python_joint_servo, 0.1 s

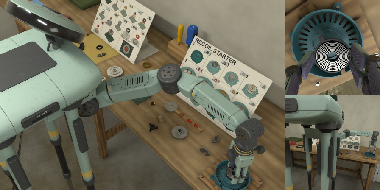R joints 33 108 98 62 70 92 -64, 496 -580 81, 0 0 -100, -51 -86 0, 59. Torso joints 620. Base. Camera -199 -854 1163, 46 53 -71, 76 -65 0
arm.servo_j([0.585, 1.885, 1.709, 1.088, 1.227, 1.598, -1.123])
arm.gripper.move(0.059)
torso.move(0.620)
base.move(0.000, 0.000, 0.000)

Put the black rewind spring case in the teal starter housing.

arm.servo_j([0.584, 1.882, 1.710, 1.088, 1.229, 1.596, -1.122])
arm.gripper.move(0.055)
